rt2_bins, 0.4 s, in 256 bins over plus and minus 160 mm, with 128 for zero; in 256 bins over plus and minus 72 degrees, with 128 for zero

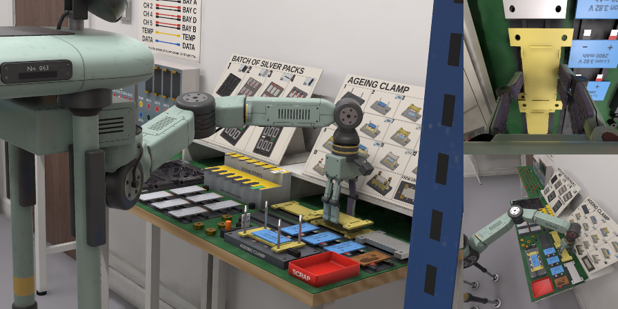R 828 -89 853, 0 0 -100, -100 3 0, 55. Base. Camera -547 -1298 1424, 63 74 -23, 77 -64 4

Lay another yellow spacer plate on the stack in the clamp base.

0 64 128 171 128 128 128 158 128 128 128
